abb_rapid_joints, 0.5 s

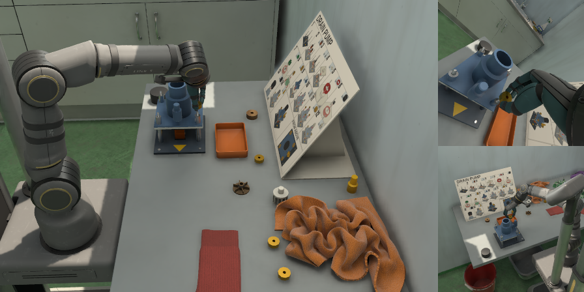R joints -13 -1 12 104 36 59 -69, 373 250 133, 0 0 -100, 17 99 0, 18, tips 13 24 104, 17 56 105, 3 54 104. Torso joints 374. Base. Camera 410 -754 809, 1 77 -63, 100 -3 -1
MoveAbsJ [-13.1,-1.1,11.5,104.1,35.7,59.3,-69.5], vmax, fine, tool0;
g_MoveTo 18.1;
Set_thumb [12.7,23.9,104.0];
Set_index [17.3,55.7,105.2];
Set_middle [3.3,53.6,104.2];
Set_torso [374.2];
Set_base [0.0,0.0,0.0];

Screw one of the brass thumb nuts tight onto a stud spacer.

MoveAbsJ [-12.9,-0.2,11.2,104.2,36.8,59.7,-70.1], vmax, fine, tool0;
g_MoveTo 3.5;
Set_thumb [14.0,32.2,101.7];
Set_index [16.9,48.0,103.2];
Set_middle [3.4,52.2,103.6];
